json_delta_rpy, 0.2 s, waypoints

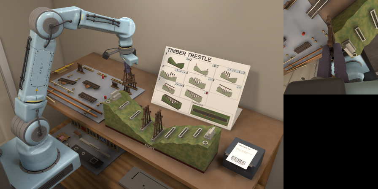R 516 -107 238, 1 0 -100, -38 -93 -1, 5. Base. Camera -320 -878 851, 64 53 -55, 63 -78 -2

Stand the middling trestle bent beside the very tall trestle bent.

{"arm": {"position": {"x": -55.9, "y": -71.7, "z": -16.7}, "rotation": {"roll": 0.2, "pitch": 0.6, "yaw": 14.6}, "grip": 0.00}, "base": {"forward": 0.0, "left": 0.7, "turn_left": 0.0}}
